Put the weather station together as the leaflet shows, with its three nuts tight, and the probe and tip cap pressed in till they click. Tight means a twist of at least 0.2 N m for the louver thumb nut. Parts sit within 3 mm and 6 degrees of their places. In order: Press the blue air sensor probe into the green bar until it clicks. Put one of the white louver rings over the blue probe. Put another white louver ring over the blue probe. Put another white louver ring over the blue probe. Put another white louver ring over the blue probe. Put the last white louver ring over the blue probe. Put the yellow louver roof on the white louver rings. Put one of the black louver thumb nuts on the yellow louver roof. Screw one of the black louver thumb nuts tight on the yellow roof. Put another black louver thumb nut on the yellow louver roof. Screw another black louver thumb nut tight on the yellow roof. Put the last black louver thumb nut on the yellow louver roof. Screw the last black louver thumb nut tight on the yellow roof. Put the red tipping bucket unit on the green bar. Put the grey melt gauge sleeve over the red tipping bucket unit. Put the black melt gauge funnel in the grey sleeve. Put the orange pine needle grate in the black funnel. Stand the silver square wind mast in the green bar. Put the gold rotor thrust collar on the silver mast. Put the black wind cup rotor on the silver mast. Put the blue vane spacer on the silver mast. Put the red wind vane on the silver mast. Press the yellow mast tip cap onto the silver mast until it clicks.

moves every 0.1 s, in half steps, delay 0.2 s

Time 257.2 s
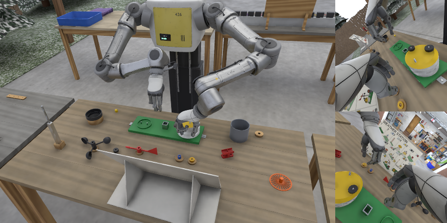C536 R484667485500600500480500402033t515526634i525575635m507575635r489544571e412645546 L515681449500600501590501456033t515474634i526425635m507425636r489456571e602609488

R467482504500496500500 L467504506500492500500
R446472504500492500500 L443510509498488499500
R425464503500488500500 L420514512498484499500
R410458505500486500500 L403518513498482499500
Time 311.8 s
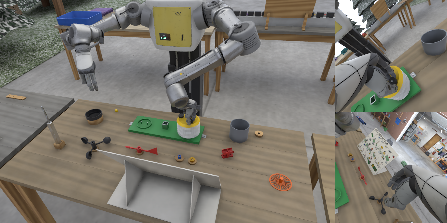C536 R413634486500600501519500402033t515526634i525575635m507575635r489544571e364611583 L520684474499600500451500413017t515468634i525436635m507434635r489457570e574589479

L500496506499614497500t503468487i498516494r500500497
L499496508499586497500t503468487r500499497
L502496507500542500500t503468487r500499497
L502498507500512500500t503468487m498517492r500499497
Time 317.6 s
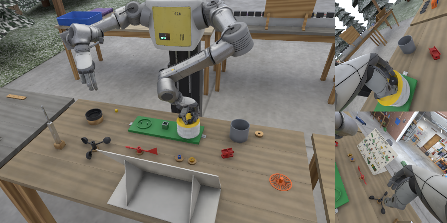C536 R412634486500600500519500402033t515526634i525575635m507575635r489544571e364610583 L520684474500600499423500436029t515472634i525427635m507426635r489457571e569589478

L504498501499388502500t501495500i500505500m500505500e572500511
L504500501501414503500i500505500
L504498501501458503500t500501500i500505500m500505500
Lt500502500i500505500m500505500
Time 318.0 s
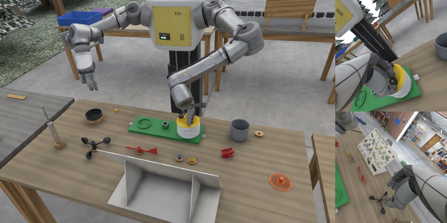C536 R413634486500600500519500402033t515526634i525575635m507575635r489544571e364610583 L520684475501600499493499400025t515471634i526430635m507428635r489457571e581589480

Li500505500m500501500
L499498502499528502500i500506500
L502500501500572500500t501491498i499504499m499505498e443508488
L499500502500602500500t502479494i498509496m499511496r500500497
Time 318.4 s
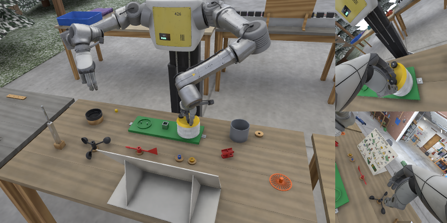C536 R413633486500600500519500402033t515526634i525575635m507575635r489544571e364610583 L520684475500600500512500401021t515471635i526436636m507432636r489457571e586589481

L497498501500614500500t503468488i497514493m499515493e426502489
L497498503500616500500t504465486i496517493m500515493r500500497
L500498506499614497500t503467486m500515493r500500497e443490494
L503496503499614497500t503468487i496518493r500500497
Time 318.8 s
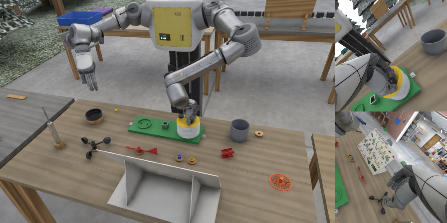C536 R413634486500600501519501402033t515526634i525575635m507575635r489544571e364611583 L520684474499600500450499413016t516468634i526437635m506435635r489457569e575590479

L503498503499614497500t503468486i497520491m500512494r500500497
L503498503498586499500t503468487r500499497
L503496503500544500500t503468487r500499497
Lt502469487i494522491m500509496r500499497
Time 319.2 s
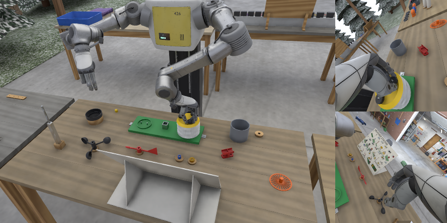C536 R412634486500600500519500402033t515526634i525575635m507575635r489544571e364610583 L520684475500600500403500476015t516467634i527435636m506437634r489457565e567588478

Lt502468487m500507496
Lt502470488i495521491r500499498
L503496497t501485495i498511496m500503498r500499500
Lt500501500i501500500m500501500r500500501
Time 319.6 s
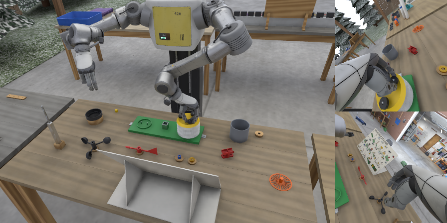C536 R412634486500600500519500402033t515526634i525575635m507575635r489544571e364610583 L520684475500600501400500495013t516466634i526434636m506440634r489455562e566587478

Lm500499500
Li500499500r500501501
Lt500500499
Lt500501500i500499500m500498500
Lt499504500i500495500m500493500r500500501
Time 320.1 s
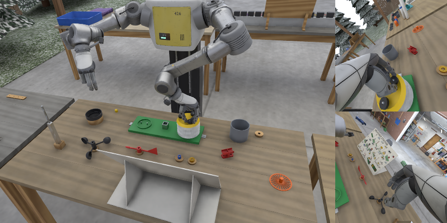C536 R412634486500600500519500402033t515526634i525575635m507575635r489544571e364610583 L520684475500600501400500495017t515469634i528432636m506438634r489456562e566587478

Lt499507500i499491499m501486500r500501504
Lt499505500i498494499m501486500r500501506
Lt500501501m500493501r500501506
Li499501500m500500501r500500504
Li500499500m500499501r500500503
